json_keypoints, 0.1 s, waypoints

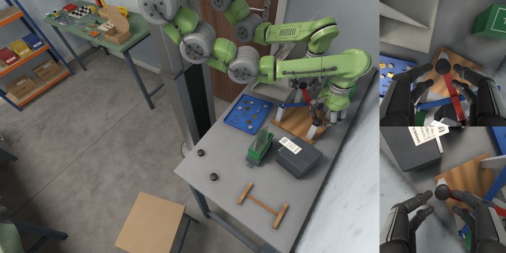R 575 41 139, 0 0 -100, -86 50 0, 37, tips 18 -27 147, 18 26 146, -18 26 146, -18 -27 146. L 442 177 138, -1 0 -100, 95 30 -1, 38, tips 19 27 146, 18 -27 147, -18 -26 146, -18 26 147. Base. Camera 601 -597 817, -51 36 -78, 74 65 -18
{"right": {"points": [574.8, 40.6, 258.7, 599.3, 26.1, 138.6, 549.7, 55.1, 138.7], "thumb": [18.2, -27.0, 146.7], "index": [18.4, 26.4, 146.3], "middle": [-18.4, 26.3, 146.3], "ring": [-18.4, -26.6, 146.5]}, "left": {"points": [442.7, 177.3, 257.9, 469.6, 186.3, 137.7, 413.9, 168.5, 138.1], "thumb": [18.5, 27.3, 146.4], "index": [18.4, -27.1, 146.9], "middle": [-18.4, -26.4, 146.3], "ring": [-18.4, 26.5, 146.7]}, "base": [0.0, 0.0, 0.000]}

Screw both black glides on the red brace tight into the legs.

{"right": {"points": [565.2, 42.5, 257.9, 594.3, 42.6, 138.0, 536.5, 42.2, 137.9], "thumb": [18.2, -27.7, 146.9], "index": [18.4, 26.6, 146.2], "middle": [-18.4, 25.9, 146.3], "ring": [-18.4, -26.0, 146.5]}, "left": {"points": [450.0, 182.7, 258.1, 469.0, 205.4, 138.0, 429.3, 161.3, 138.1], "thumb": [18.5, 27.3, 146.8], "index": [18.4, -27.5, 146.8], "middle": [-18.4, -26.0, 146.4], "ring": [-18.4, 26.2, 146.6]}, "base": [0.6, 0.0, 0.000]}
